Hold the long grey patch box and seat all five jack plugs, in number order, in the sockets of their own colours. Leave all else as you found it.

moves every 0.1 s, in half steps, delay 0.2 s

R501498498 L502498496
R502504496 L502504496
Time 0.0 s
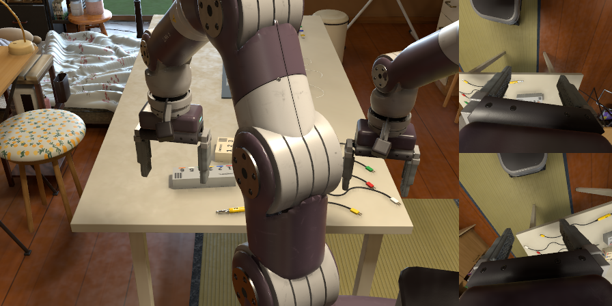C534 R569643433500600499402500517094e592549380 L478630426500600500401500517094e507539374

R502518496e500518500 L503518499e500518500
R501532498e501534498 L503530499e501536498
R503536499e501542498 L501534498e502542496
R503530499e501534498 L501530498e501534498
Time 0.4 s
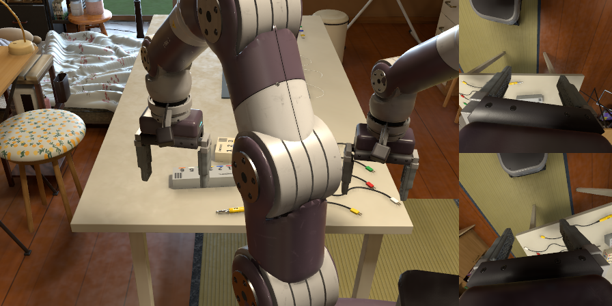C534 R569647433500600499402500517094e592551380 L478633426500600499401500517094e506540375

R502516496e501520498 L502516496e501520498
hold
hold
hold
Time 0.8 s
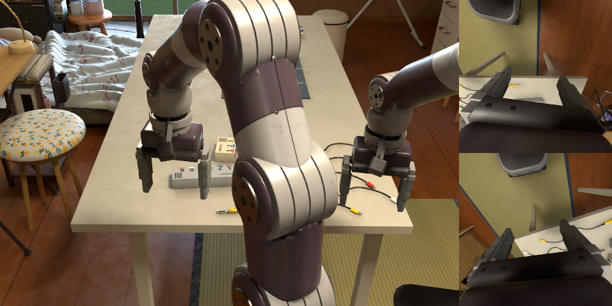C534 R569652433500600499402500517094e592558380 L477639426500600500401500517094e507548374

hold
R494500508499508508461 L506502511501490503480
R488502519497516518500 L509508524500480504500
R480506531493526525500 L513512536502470505500
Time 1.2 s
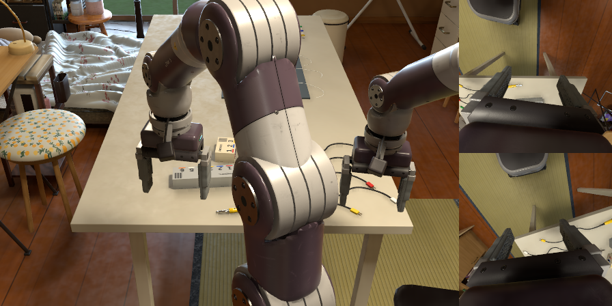C534 R568652433499600499402500518092e592558380 L478639426500600500401500516094e507548374

R473508538491534531500 L514516548504462506500
R468508543491538535500 L517518553503458508500
R468508545491540535500 L518518554505458509500
R470506546491542535500 L518520554508456508500
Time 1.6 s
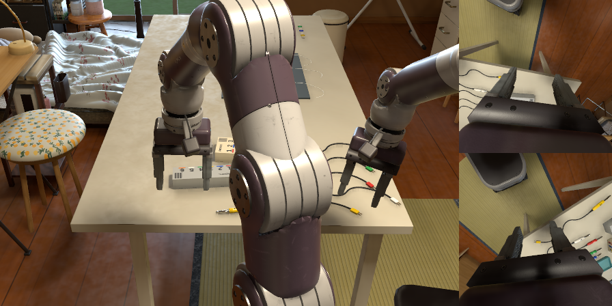C534 R564653439482598496408485536055e594562386 L480642434496600500400496494074e506550380

R470506546491542535500 L518520554508456506500
R471508548492542534500 L518522555508456506500
R471510548492544534500 L518524555510456507500
R470512550490546533500 L518526555513458506500
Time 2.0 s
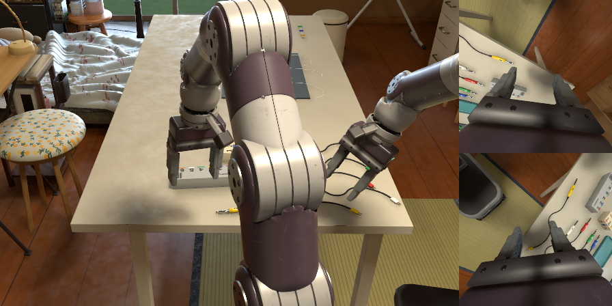C534 R556656451454589500434466567055e597568393 L484647448489599501410491457074e507554390

R472512549490546533500 L518526555513458506500
R474512550490546533500 L516526555513458506500
R473514552489546530500 L518528555514458504500
R473514552487548529500 L518530555516458503500
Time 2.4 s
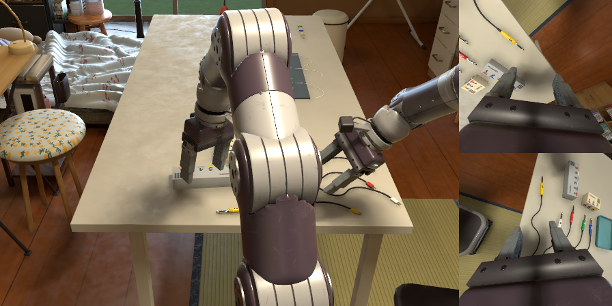C534 R549659463436576512470461587055e598575399 L487653461483599504430491429074e509560400

R474516550487548529500 L518532555516458503500
R476518551488548528500 L518532555516458503500
R478520551486548527500 L518532555517458501500
R478522551486548529500 L518534555520458500500
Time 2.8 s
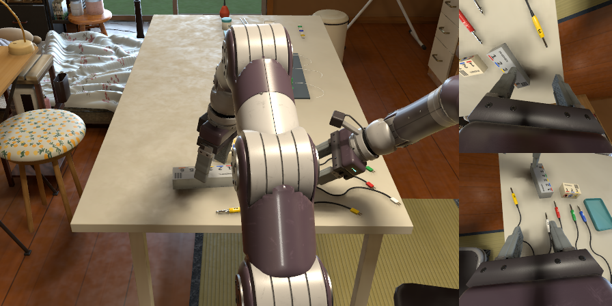C534 R543663474428563530511468594055e597583404 L490660474479597508457498410074e511568409

R478522551486548527500 L516536555520460500500
R479522550484548526500 L516534555520462500500
R481522544485544524500 L517532551518464499500
R487518536488534519500 L513524540516470498500
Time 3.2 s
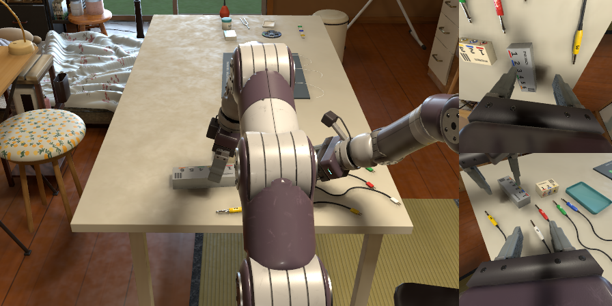C534 R538668487431554548549485586055e593592407 L494668487475596513487510401074e513578418

R492512523492524514500 L510516528513480499500
R496504509497514507500 L506508511507490499500
L502500501
hold
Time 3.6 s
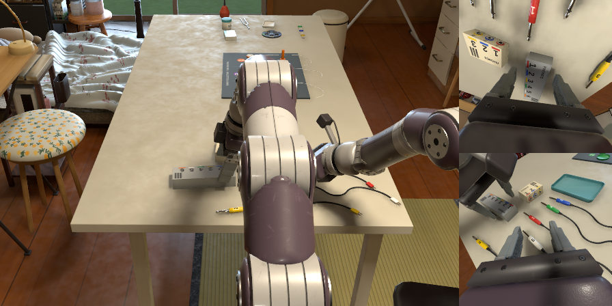C534 R535672494436550559568500573055e588599408 L496674495473595517507520402074e515587423

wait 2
R501498498
hold
R502496496 L502496496
R502494496
L503496497
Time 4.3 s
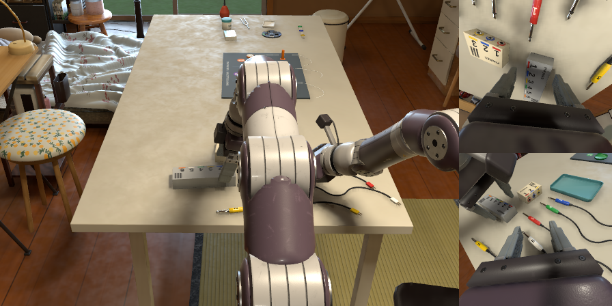C534 R535672494437550560569500573055e588599408 L496674495473595518508520402074e515588423

hold
hold
L497498497496498500500
L493502497491496501500
